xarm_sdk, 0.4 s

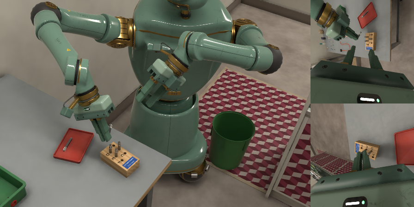R 643 -286 122, 32 35 -88, -34 -82 -45, 5. L 584 -169 210, 27 -63 -73, -34 64 -68, 40. Camera 1411 -258 934, -74 11 -66, 9 99 6
right.set_servo_cartesian([642.6, -286.0, 122.3, -152.8, -8.1, -26.7])
right.set_gripper_position(37)
left.set_servo_cartesian([584.4, -169.3, 210.2, -136.7, -2.5, -154.4])
left.set_gripper_position(312)

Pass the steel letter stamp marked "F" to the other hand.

right.set_servo_cartesian([667.7, -245.6, 146.0, -143.4, 1.5, -29.0])
right.set_gripper_position(0)
left.set_servo_cartesian([598.3, -196.5, 197.3, -137.6, 4.0, -157.4])
